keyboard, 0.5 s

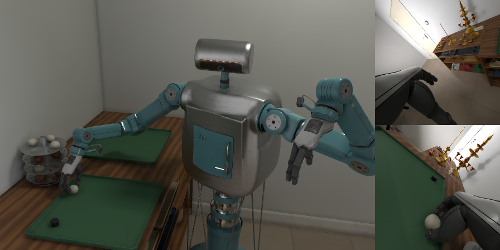R -470 806 1240, 0 100 0, -43 0 -90, 41, tips 15 19 125, 22 75 125, 4 75 125. L 307 439 778, 0 100 0, 65 0 76, 96, tips 15 12 123, 21 -106 124, 4 -106 125. Base. Camera 841, 1 38 92, 100 -2 0

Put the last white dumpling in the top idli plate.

R> f6 x7 thumb 0 1 0 index 0 -1 0
